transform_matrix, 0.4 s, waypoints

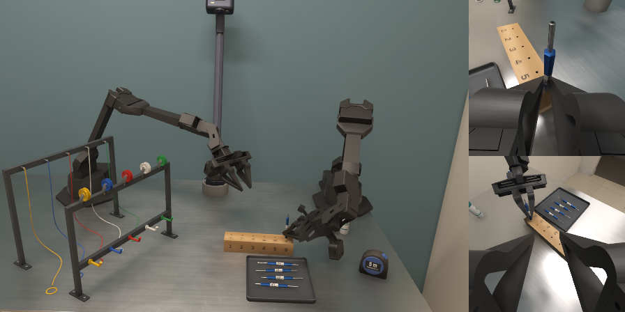R 321 104 173, 56 51 -65, 69 -73 3, 33. L 381 233 57, -42 -67 -61, -84 54 -1, 6. Camera 1416 85 671, -94 -1 -34, -2 100 3
right matrix: 0.458 0.688 0.563 0.321 0.466 -0.725 0.506 0.104 0.757 0.031 -0.653 0.173; gripper: 0.033
left matrix: -0.334 -0.842 -0.425 0.381 -0.506 0.540 -0.673 0.233 0.796 -0.010 -0.606 0.057; gripper: 0.006

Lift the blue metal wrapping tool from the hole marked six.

right matrix: 0.456 0.688 0.564 0.320 0.468 -0.725 0.506 0.104 0.757 0.033 -0.653 0.173
left matrix: -0.331 -0.844 -0.423 0.382 -0.507 0.537 -0.674 0.233 0.796 -0.009 -0.605 0.066; gripper: 0.000
